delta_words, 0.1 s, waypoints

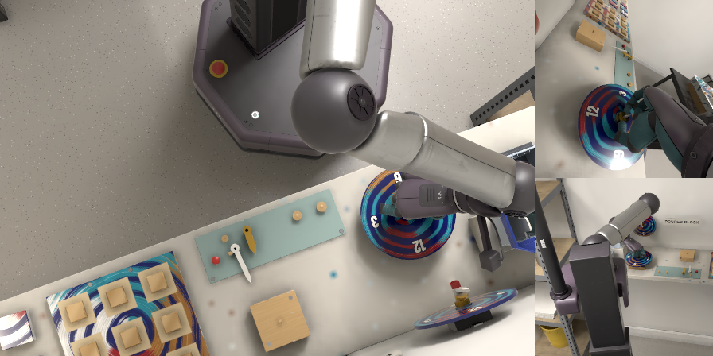R 244 1270 107, -1 100 0, -100 -1 2, 7, tips 18 31 106, 18 62 108, 7 45 63, -10 42 56, -22 42 51. Base. Camera 1320, 1 99 13, 100 -1 0

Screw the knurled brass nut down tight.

R left 1 down 1 near 1 tipaway 0 open 2t500498500i500502500m500500501r500500500l501500500 B500500500
